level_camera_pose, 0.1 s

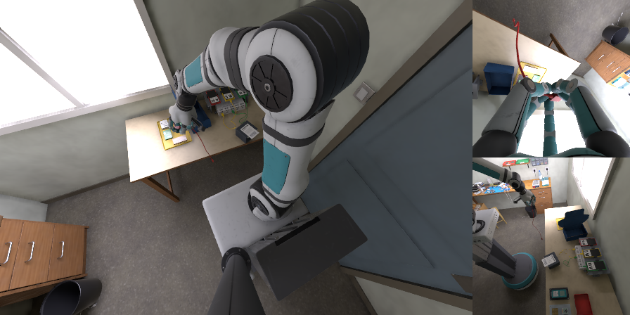R -245 561 440, -38 93 2, -92 -38 5, 16, tips 0 -11 144, 11 -3 144, 14 11 146, -15 13 146, -10 -3 144. Base. Camera 1826, 0 89 46, 100 0 0
R439640360462593502408462505016t500500500i500500500m500500500r500500500l500500500 B500500500

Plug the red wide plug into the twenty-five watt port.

R443641362462592507409462517001t500502499i495501497m491495495r510494495l504501498
